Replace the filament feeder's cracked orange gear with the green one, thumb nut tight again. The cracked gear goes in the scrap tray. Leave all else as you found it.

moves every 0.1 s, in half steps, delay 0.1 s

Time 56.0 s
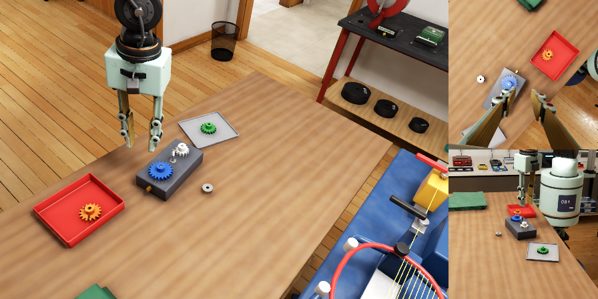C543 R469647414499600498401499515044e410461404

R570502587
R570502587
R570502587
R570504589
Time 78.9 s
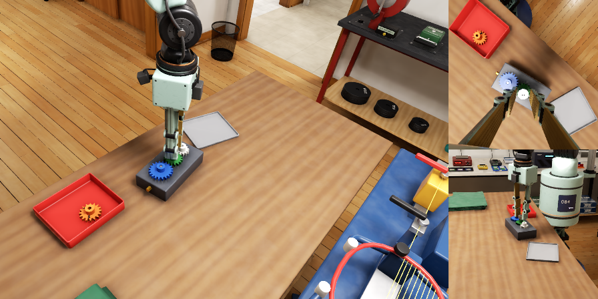C543 R487656419500600500506500600038e425472407

R500500500500418500500
R500500500500420500500
R500500500500420500500
R500500500500418500500
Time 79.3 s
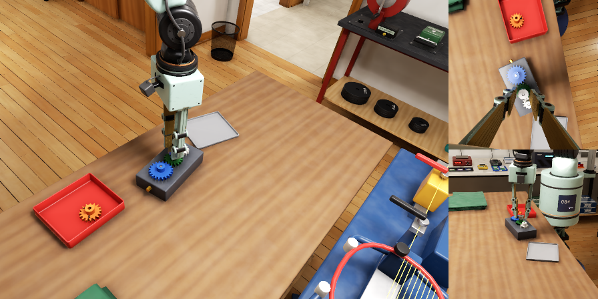C543 R487656419500600500447500585038e425472407

R500500500500418500500
R500500500500418500500
R500500500500418500500
R500500500500420500500
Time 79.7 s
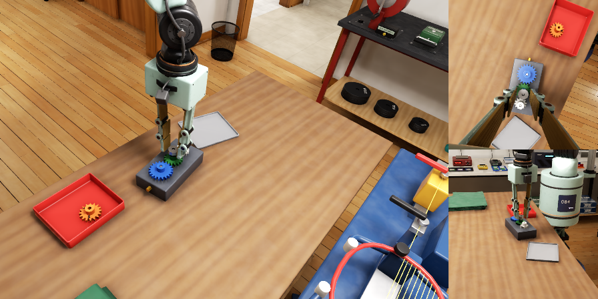C543 R487656419500600500411500545038e425472407

R500500500500420500500
R500500500500418500500
R500500500500418500500
R500500500500418500500
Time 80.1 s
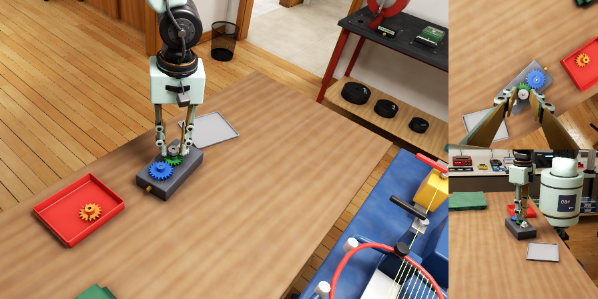C543 R487656419500600500402500478038e425472407

R500500500500418500500
R500500500500418500500
R500500500500420500500
R500500500500420500500
